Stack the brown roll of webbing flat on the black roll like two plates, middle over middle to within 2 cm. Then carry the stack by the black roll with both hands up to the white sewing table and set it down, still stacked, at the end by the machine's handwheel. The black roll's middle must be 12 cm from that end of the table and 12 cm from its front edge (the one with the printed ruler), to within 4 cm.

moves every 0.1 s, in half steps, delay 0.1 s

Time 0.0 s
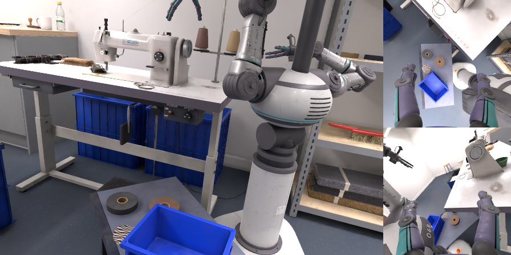C521 R582516520401513490496538592083t500450596i508549597m492549597e674534513 L494495461493592539593492536083t500550596i508451597m492451597e546481456

hold
R500504500 L500504500
R500518500e500518500 L500518500e500518500
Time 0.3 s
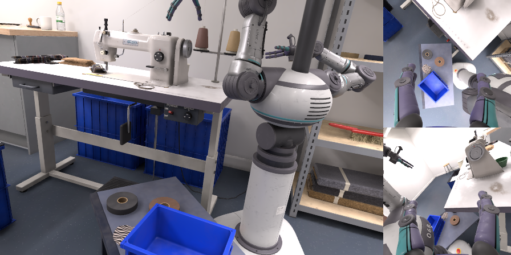C521 R582516520401513490496538592083t500450596i508549597m492549597e674534513 L494495461493592539593492536083t500550596i508451597m492451597e546481456

R500536500e500536500 L500536500e500536500
R500548500e500546500 L500548500e501546502
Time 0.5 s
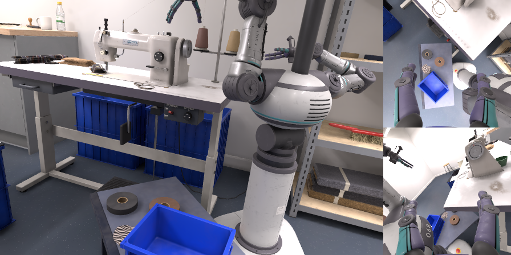C521 R582519520401513490496538592083t500450596i508549597m492549597e674535513 L494498461493592539593492536083t500550596i508451597m492451597e546482457

R500550500e502546499 L500550500e504544502
R500546500e502544499 L500546500e503542501
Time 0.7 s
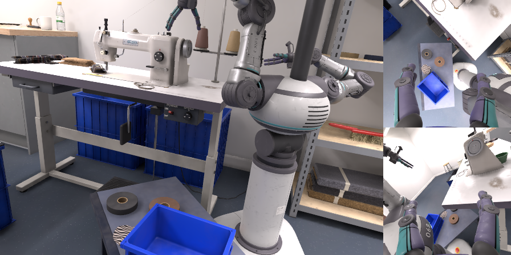C521 R582523520401513490496538592083t500450596i508549597m492549597e674540513 L494502461493592539593492536083t500550596i508451597m492451597e546487457

R500542500e500542500 L500542500e500542500
R500536500e498540501 L500536500e497542499
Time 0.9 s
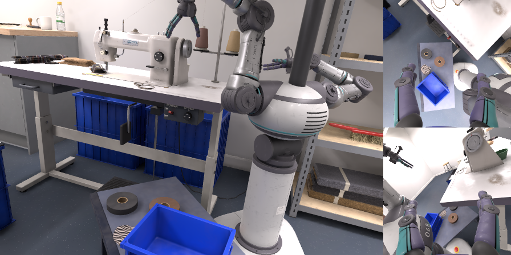C521 R582530520401513490496538592083t500450596i508549597m492549597e674545513 L494508461493592539593492536083t500550596i508451597m492451597e546491457

R500522500e498530504 L500524500e495536496
hold
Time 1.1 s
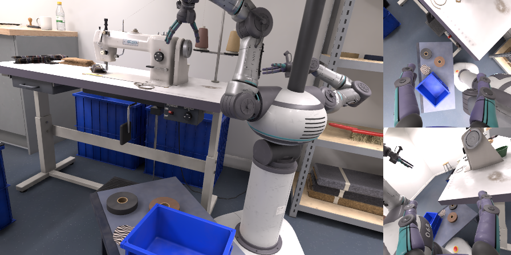C521 R582533520401513490496538592083t500450596i508549597m492549597e674549513 L494512461493592539593492536083t500550596i508451597m492451597e546496457

hold
hold
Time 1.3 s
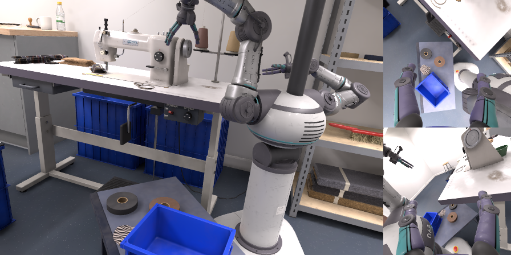C521 R582533520401513490496538592083t500450596i508549597m492549597e674551513 L494512461492592539593492536083t500550596i508451597m492451597e545498456

hold
hold
L482522505498498497500t500497500i500503500m500503500
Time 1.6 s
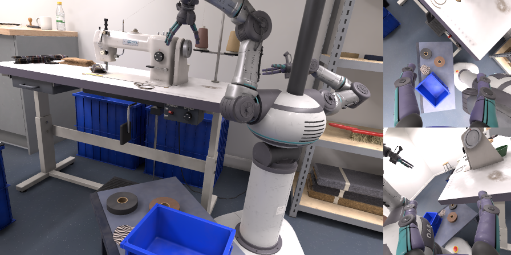C521 R582533520401513490496538592083t500450596i508549597m492549597e674551513 L494513461493592539593492536083t500550596i508451597m492451597e546498456

L463548512496494493500t500493500i500507500m500507500
L447570517495492492500t500490500i500510500m500510500
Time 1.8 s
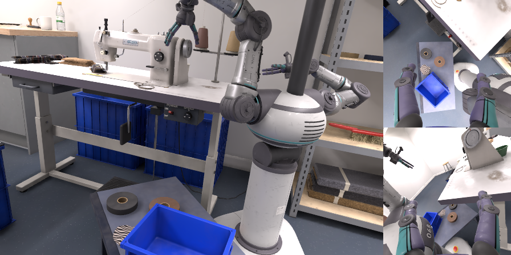C521 R583533520401513490496538592083t500450596i508549597m492549597e674551513 L493514462493592538593492537083t500549596i508451597m492451597e545498457

L441582519495492492500t500489500i500510500m500510500
L437590516496492493500t500495501i500503501m500503501
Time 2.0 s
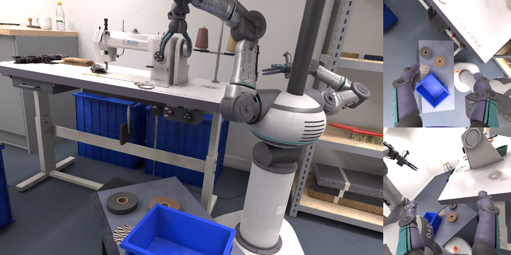C521 R582533520401513490496538592083t500450596i508549597m492549597e674551513 L487521463495593536591489540075t500544596i508457597m492457597e541499459

L440594514497490495500t500486501i500511501m500511501e445516530
L444596512500490496500t500503500i500502500m500502500e444518528
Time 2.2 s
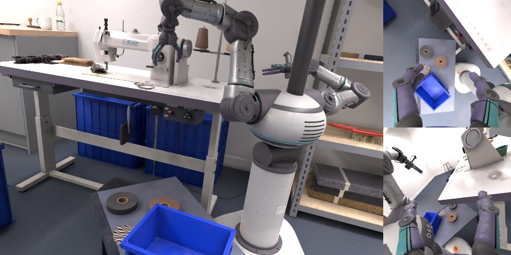C521 R582533520401513490496538592083t500450596i508549597m492549597e674551513 L482529465497594535590488542066t500539596i508462597m492462597e536500462

L446598508501490497500t500501499i500502499m500502499e442520520
L449602506501492497500t500503499i500497499m500497499e442522513
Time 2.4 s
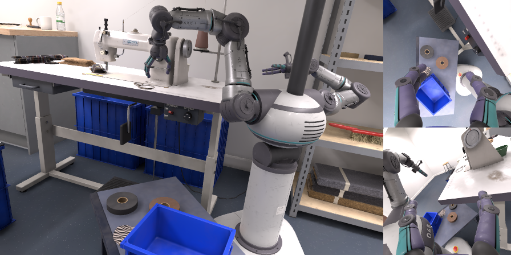C521 R582533520401513490496538592083t500450596i508549597m492549597e674551513 L474541467497594534588486546055t500533598i508466598m492466598e530502465

L453602504502492499500t500488500i500509500m500509500e440524510
L458604501506492501500t500500499i500500499m500500499e439526505
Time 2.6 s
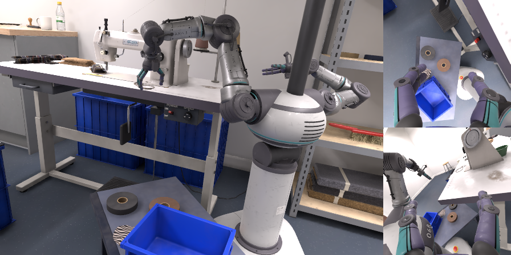C521 R582534520401513490496538592083t500450596i508549597m492549597e674551513 L469552467497594534586485549061t500537597i508465597m492465597e523504466

L461606499507492503500t500501499
L465606496506492506500
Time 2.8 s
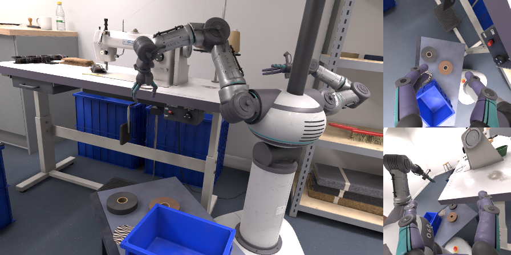C521 R582533520401513490496538592083t500450596i508549597m492549597e674551513 L464564467496593536585484551050t500531597i508469597m492469597e517507467

L466606495507492507500
L469608491507490507500i500499500m500499500e434542482
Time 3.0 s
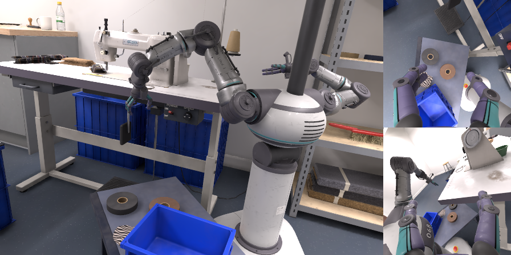C521 R582533520401513490496538592083t500450596i508549597m492549597e674551513 L461572467495593537584484552057t500535596i508466597m492466597e510510466

L472610489508490509500e433548476
L475610487509492511500e435552465
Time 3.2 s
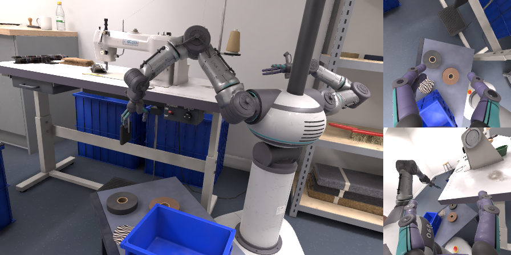C521 R582533520401513490496538592083t500450596i508549597m492549597e674551513 L457587466490591540582485555059t500536596i508465596m492465596e503514464

L477608486509492511500e436558455
L479608485510490512500e439566449
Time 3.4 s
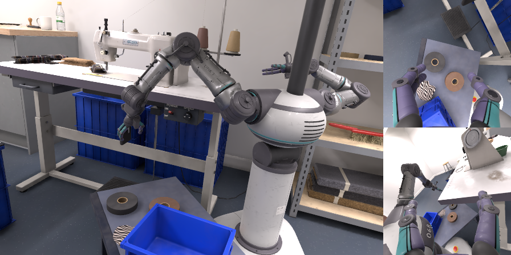C521 R582533520401513490496538592083t500450596i508549597m492549597e674551513 L454599465485589543581486557059t500536596i508465596m492465596e496520460

L480610484510490515500e443576444
L482612483510490515500e450586444
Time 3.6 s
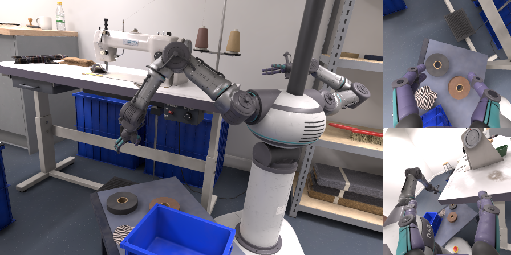C521 R582533520401513490496538592083t500450596i508549597m492549597e674551513 L452607464482588545580487559059t500536596i508465596m492465596e489527455

L484610482507488515500
L487608482508488516500
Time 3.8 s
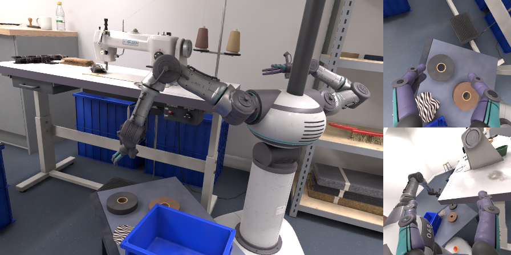C521 R582533520401513490496538592083t500450596i508549597m492549597e674551513 L450622462474584547578489562059t500536596i508465596m492465596e484536449

L485604484506488517500
L484594482503486517500
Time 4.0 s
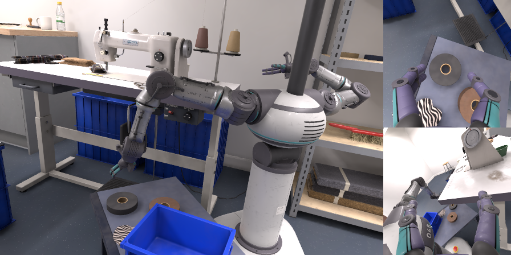C521 R582533520401513490496538592083t500450596i508549597m492549597e674551513 L448631461469582548576491565059t500536596i508465596m492465596e481547443

L485582484502486515500
L487572487503488512500
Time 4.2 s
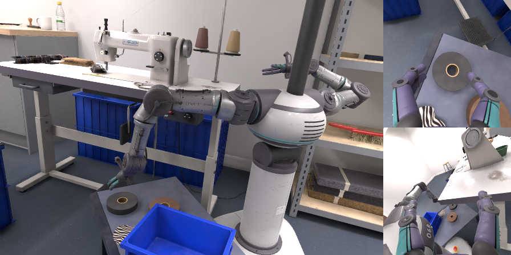C521 R582533520401513490496538592083t500450596i508549597m492549597e674551513 L446644458459578547572495569059t500536596i508465596m492465596e480558439

L489562490501490509500
L494544494502492506500
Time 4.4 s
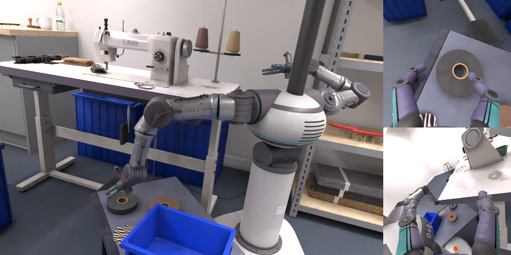C521 R582533520401513490496538592083t500450596i508549597m492549597e674551513 L445650457455576546570498572059t500536596i508465596m492465596e481567441

L499520498
hold
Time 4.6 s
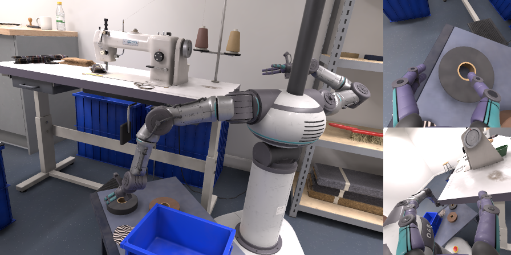C521 R582533520401513490496538592083t500450596i508549597m492549597e674551513 L443656456451575545567500574059t500536596i508465596m492465596e482573443

hold
L499516510497500499500
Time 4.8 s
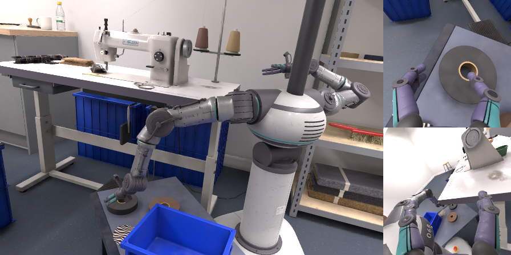C521 R582533520401513490496538592083t500450596i508549597m492549597e674551513 L443658456450574545566500575059t500536596i508465596m492465596e483574443

L496532519
L490540518
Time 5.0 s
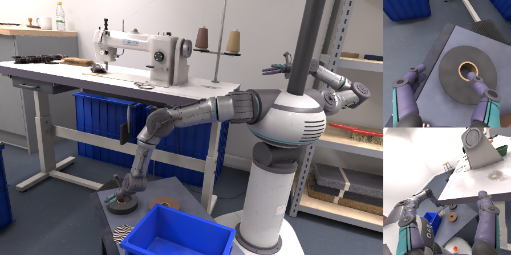C521 R582533520401513490496538592083t500450596i508549597m492549597e674551513 L443659457450574544566500575059t500536596i508465596m492465596e483575444

L490540514t500498500i500503500m500503500
L492534510t500494500i500506500m500506500
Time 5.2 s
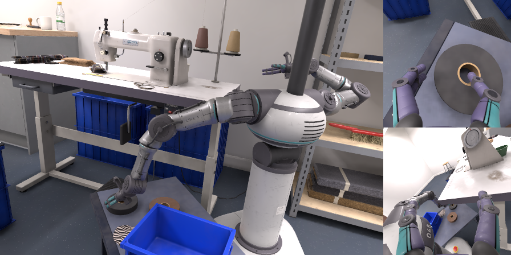C521 R582533520401513490496538592083t500450596i508549597m492549597e674551513 L442663459450574544566500575059t500536596i508465596m492465596e485580446

L494524506t500491500i500509500m500509500
Lt500490500i500511500m500511500
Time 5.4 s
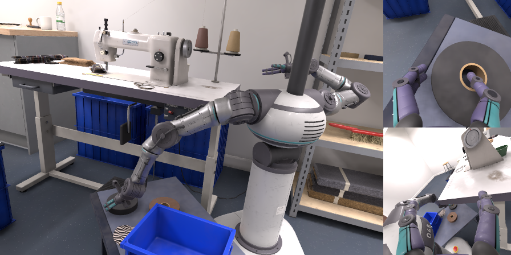C521 R582533520401513490496538592083t500450596i508549597m492549597e674551513 L441667460450575544566500575055t500534596i508467596m492467596e488586447

Lt500492500i500506500m500506500
Lt500494500i500505500m500505500
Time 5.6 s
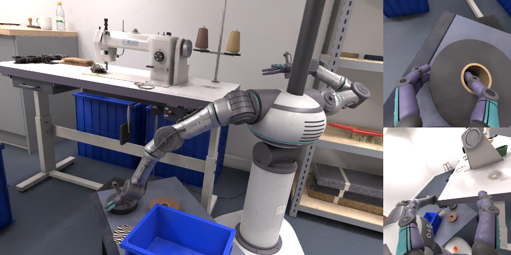C521 R582533520401513490496538592083t500450596i508549597m492549597e674551513 L441669460450575544566500575047t500529596i508471596m492471596e490589447

L500500500t500505500i500501500m500501500
Lt500499500i500506500m500506500
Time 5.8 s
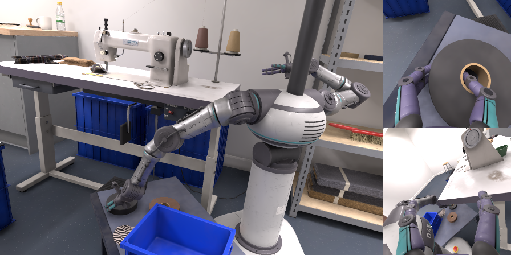C521 R582533520401513490496538592083t500450596i508549597m492549597e674551513 L441669460450575544566500575038t500525596i508476596m492476596e490588447

Lt500490498i500511498m500511498
Lt500484496i500514497m500514497
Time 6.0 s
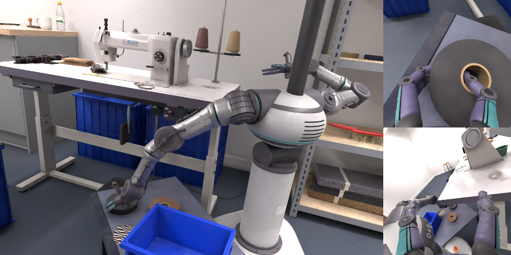C521 R582533520401513490496538592083t500450596i508549597m492549597e674551513 L441669460450575544566500575037t500526596i508478597m492478597e490589447

R500502500t500502500i500499500m500499500 L501500502500502500500
R493512507504500491500t500505500i500495500m500495500 L503500508500504500500t500482495i500517496m500517496
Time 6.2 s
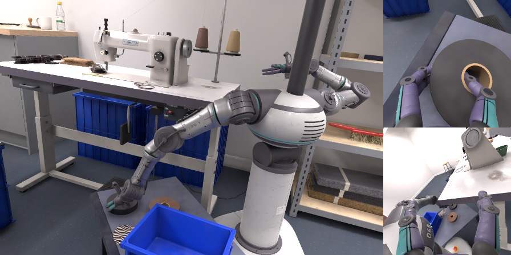C521 R582534520401513490496538592083t500450596i508549597m492549597e674551513 L441669460450575544566500575034t500525596i508479596m492479596e490589447

R485526514507500481500t500508500i500492500m500492500 L505500516503506501500t500483495i500516496m500516496
R480542520509498473500t500504500i500496500m500496500 L512502526503508501500t500485497i500515497m500515497
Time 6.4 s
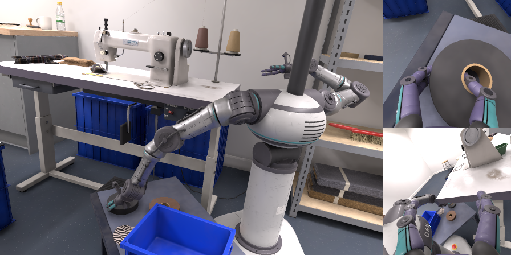C521 R581535521402518490497537593081t500454596i508546597m492546597e674550514 L441669461451574545568500574033t500524596i508480596m492480596e490589447

R477556524511496469500t500503500i500496500m500496500 L519502533500512500500t500486497i500513497m500513497
R474572523515494467500t500502500i500496500m500496500 L526502541500514500500t500488497i500512497m500512497
